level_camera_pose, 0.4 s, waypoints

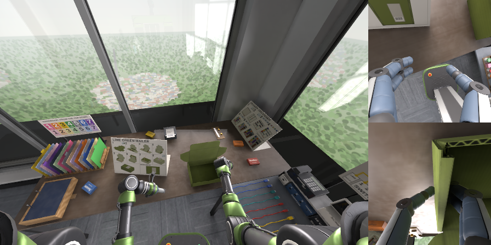R 295 939 453, -5 97 25, -98 0 -18, 4, tips 0 4 143, 12 25 145, -12 24 145. L -171 838 276, 15 94 30, 97 -7 -24, 67, tips 0 42 145, 12 -41 147, -12 -41 147. Base. Camera 973, 0 69 73, 100 0 0
R574735363495597525402500482004t500500500i500500500m500500500 L457709319515594530597493476067t500500500i500500500m500500500 B500500500

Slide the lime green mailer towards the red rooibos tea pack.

R575735366496597525402500482001t500512493i500488496m500483494 Li500500501
